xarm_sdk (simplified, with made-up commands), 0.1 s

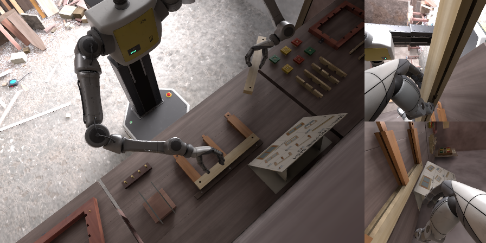R 768 -88 106, 77 -2 -64, 9 99 8, 59, tips 12 13 134, 25 88 135, 7 89 135, -11 89 131. L 499 461 151, 41 -64 -64, 84 54 0, 41, tips 14 -23 134, 25 -79 136, 7 -80 135, -11 -73 131. Base. Camera 1054 -383 1388, -40 23 -89, 63 77 -8
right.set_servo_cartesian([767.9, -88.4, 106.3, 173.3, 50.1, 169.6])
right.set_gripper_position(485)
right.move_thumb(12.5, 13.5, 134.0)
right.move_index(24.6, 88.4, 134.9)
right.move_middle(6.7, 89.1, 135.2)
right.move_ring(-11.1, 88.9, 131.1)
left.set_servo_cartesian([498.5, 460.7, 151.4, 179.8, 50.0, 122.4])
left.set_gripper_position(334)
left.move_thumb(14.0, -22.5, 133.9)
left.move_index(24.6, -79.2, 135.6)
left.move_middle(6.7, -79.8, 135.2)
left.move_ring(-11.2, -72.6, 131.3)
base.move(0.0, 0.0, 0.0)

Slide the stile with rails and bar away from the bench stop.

right.set_servo_cartesian([791.8, -42.0, 86.2, 171.6, 49.8, 167.9])
right.set_gripper_position(482)
right.move_thumb(12.6, 13.1, 134.0)
right.move_middle(6.7, 89.3, 135.2)
right.move_ring(-11.0, 89.2, 131.1)
left.set_servo_cartesian([498.3, 460.7, 152.1, 179.8, 49.9, 122.4])
left.set_gripper_position(213)
left.move_thumb(18.5, -55.6, 123.8)
left.move_index(23.5, -58.6, 129.7)
left.move_middle(6.5, -66.9, 131.5)
base.move(-0.2, -0.1, 0.0)
